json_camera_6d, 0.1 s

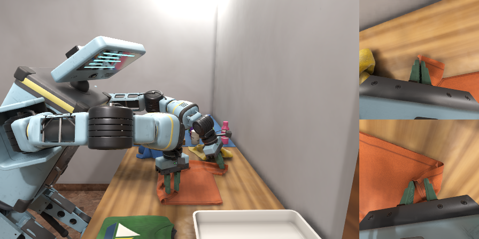R -27 247 860, -1 98 22, -83 11 -54, 26. L 190 206 1075, 43 88 22, -42 40 -81, 2. Base. Camera 455, 2 -98 -22
{"right": {"position": [-0.027, 0.247, 0.860], "rotation": [0.550, 0.190, -0.813, -0.835, 0.110, -0.539], "gripper": 0.026}, "left": {"position": [0.190, 0.206, 1.075], "rotation": [0.801, -0.256, -0.542, -0.421, 0.404, -0.812], "gripper": 0.002}, "base": [0.000, 0.000, 0.000]}

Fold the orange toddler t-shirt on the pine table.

{"right": {"position": [-0.027, 0.247, 0.860], "rotation": [0.550, 0.190, -0.813, -0.835, 0.109, -0.539], "gripper": 0.018}, "left": {"position": [0.190, 0.206, 1.075], "rotation": [0.801, -0.256, -0.541, -0.419, 0.404, -0.813], "gripper": 0.000}, "base": [0.000, 0.000, 0.000]}
